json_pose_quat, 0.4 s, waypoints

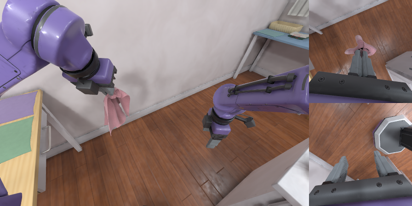R 417 -188 928, 0 1 -100, -100 1 0, 66. L 414 170 1149, 47 0 -88, 0 -100 0, 5. Base. Head 5 45. Camera 131 7 1389, 70 6 -71, 9 -100 0
{"right": {"position": [0.417, -0.188, 0.928], "rotation": [0.003, -0.703, 0.711, 0.002], "gripper": 0.066}, "left": {"position": [0.414, 0.170, 1.149], "rotation": [0.001, -0.970, 0.001, -0.243], "gripper": 0.005}, "base": [0.000, 0.000, 0.000], "head": [0.088, 0.786]}

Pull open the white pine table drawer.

{"right": {"position": [0.418, -0.187, 0.928], "rotation": [0.005, -0.704, 0.710, -0.001]}, "left": {"rotation": [0.000, -0.970, -0.003, -0.243], "gripper": 0.007}, "base": [0.000, 0.000, -0.001], "head": [0.089, 0.786]}
